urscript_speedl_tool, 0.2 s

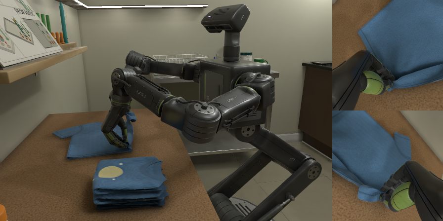R -183 320 1042, 20 98 6, -94 21 -28, 0, tips 15 31 123, 20 45 124, 3 44 124, -12 47 122, -27 49 109. L -155 360 825, 39 91 12, 88 -41 25, 0, tips 12 -40 124, 21 -48 125, 2 -49 125, -12 -47 122, -28 -49 109. Base. Camera 1187, -1 29 96, 100 2 0

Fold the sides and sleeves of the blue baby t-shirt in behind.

speedl(in_tool([0.000, 0.012, -0.004, 0.03, 0.00, 0.00]), a=5) # right
rq_move(255) # right
set_thumb([0.000, 0.000, 0.000]) # right
set_index([0.000, 0.000, 0.000]) # right
set_middle([0.000, 0.000, 0.000]) # right
set_ring([0.000, 0.000, 0.000]) # right
set_little([0.000, 0.000, 0.000]) # right
speedl(in_tool([0.000, 0.000, 0.000, 0.00, 0.00, 0.00]), a=5) # left
rq_move(253) # left
set_thumb([0.000, 0.000, 0.000]) # left
set_index([0.000, 0.000, 0.000]) # left
set_middle([0.000, 0.000, 0.000]) # left
set_ring([0.000, 0.000, 0.000]) # left
set_little([0.000, 0.000, 0.000]) # left
set_base([0.000, 0.000, 0.00])
